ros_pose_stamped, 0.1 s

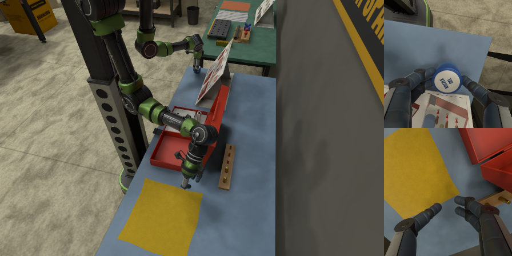R 427 -468 143, 0 0 -100, 42 91 0, 24, tips 0 -21 145, 12 20 147, -12 20 147. L 257 484 55, -2 -1 -100, -2 100 -1, 46, tips 0 31 145, 12 -31 147, -12 -32 146. Base. Camera 523 -903 947, -15 66 -74, 98 21 0
right_pose: {position: {x: 0.4271, y: -0.4681, z: 0.1427}, orientation: {x: 0.217, y: 0.976, z: 0.002, w: 0.001}}
right_gripper: {position: 0.0238}
right_thumb: {thumb_x: 0.0000, thumb_y: -0.0208, thumb_z: 0.1452}
right_index: {index_x: 0.0115, index_y: 0.0201, index_z: 0.1466}
right_middle: {middle_x: -0.0115, middle_y: 0.0201, middle_z: 0.1466}
left_pose: {position: {x: 0.2568, y: 0.4839, z: 0.0551}, orientation: {x: 0.009, y: -1.000, z: 0.005, w: 0.011}}
left_gripper: {position: 0.0456}
left_thumb: {thumb_x: 0.0000, thumb_y: 0.0315, thumb_z: 0.1448}
left_index: {index_x: 0.0115, index_y: -0.0310, index_z: 0.1466}
left_middle: {middle_x: -0.0115, middle_y: -0.0316, middle_z: 0.1465}
base: {forward: 0.0000, left: 0.0000, turn_left: 0.000}

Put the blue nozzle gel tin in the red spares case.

right_pose: {position: {x: 0.4269, y: -0.4684, z: 0.1425}, orientation: {x: 0.217, y: 0.976, z: 0.002, w: 0.001}}
right_gripper: {position: 0.0241}
right_thumb: {thumb_x: 0.0000, thumb_y: -0.0214, thumb_z: 0.1450}
right_index: {index_x: 0.0115, index_y: 0.0208, index_z: 0.1465}
right_middle: {middle_x: -0.0115, middle_y: 0.0208, middle_z: 0.1465}
left_pose: {position: {x: 0.2721, y: 0.4369, z: 0.0801}, orientation: {x: -0.064, y: -0.997, z: 0.009, w: 0.033}}
left_gripper: {position: 0.0309}
left_thumb: {thumb_x: 0.0000, thumb_y: 0.0158, thumb_z: 0.1408}
left_index: {index_x: 0.0115, index_y: -0.0172, index_z: 0.1436}
left_middle: {middle_x: -0.0115, middle_y: -0.0176, middle_z: 0.1435}
base: {forward: 0.0000, left: 0.0000, turn_left: 0.001}
